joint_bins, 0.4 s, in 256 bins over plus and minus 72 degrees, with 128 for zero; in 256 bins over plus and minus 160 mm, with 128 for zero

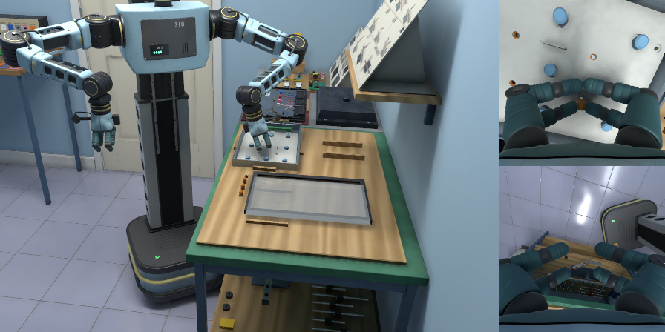R joints 84 76 -101 125 -102 78 65, 373 -290 110, -1 -1 -100, -97 26 0, 28, tips 19 -22 109, 19 22 109, -19 23 109, -19 -23 109. L joints 64 55 -94 114 -126 85 50, 402 258 31, 8 27 -96, 96 -26 1, 0, tips 19 9 106, 19 -7 104, -19 -12 108, -19 11 108. Torso joints 734. Base. Camera 1775 -389 777, -81 35 -47, 38 92 2

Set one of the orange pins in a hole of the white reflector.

128 128 128 128 128 128 128 65 128 128 128 128 128 128 128 128 128 128 128 128 127 127 127 127 127 127 128 1 128 128 128 128 128 128 128 128 128 128 128 128 128 128 128 128
